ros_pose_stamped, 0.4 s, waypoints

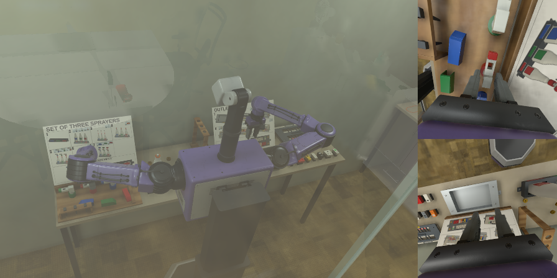R 406 -336 274, 1 0 -100, -4 100 0, 34. L 449 500 57, 0 0 -100, 100 3 0, 33. Base. Camera -717 455 1361, 68 -33 -65, -34 -93 12
right_pose: {position: {x: 0.4055, y: -0.3360, z: 0.2742}, orientation: {x: -0.019, y: 1.000, z: 0.000, w: 0.003}}
right_gripper: {position: 0.0339}
left_pose: {position: {x: 0.4489, y: 0.5002, z: 0.0572}, orientation: {x: -0.695, y: -0.719, z: -0.001, w: 0.001}}
left_gripper: {position: 0.0332}
base: {forward: 0.0000, left: 0.0000, turn_left: 0.000}

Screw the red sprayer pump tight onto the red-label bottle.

right_pose: {position: {x: 0.4051, y: -0.3363, z: 0.2743}, orientation: {x: -0.019, y: 1.000, z: 0.000, w: 0.003}}
left_pose: {position: {x: 0.4489, y: 0.5002, z: 0.0580}, orientation: {x: -0.695, y: -0.719, z: -0.002, w: 0.000}}
left_gripper: {position: 0.0002}
